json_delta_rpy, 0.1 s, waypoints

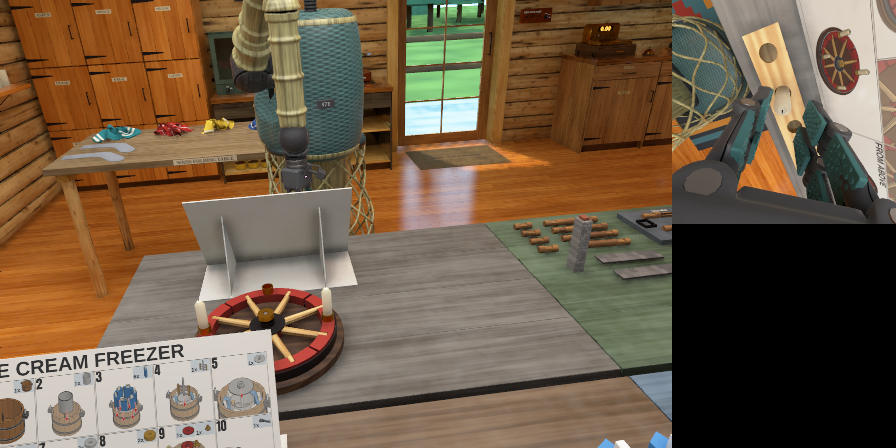R 469 -155 121, 0 0 -100, 73 -68 0, 34. Base. Camera 1771 -343 696, -88 20 -43, 24 97 -5

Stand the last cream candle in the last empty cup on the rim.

{"arm": {"position": {"x": -1.9, "y": 0.7, "z": -3.1}, "rotation": {"roll": -0.2, "pitch": -0.2, "yaw": 0.1}}, "base": {"forward": -0.1, "left": 0.0, "turn_left": 0.0}}
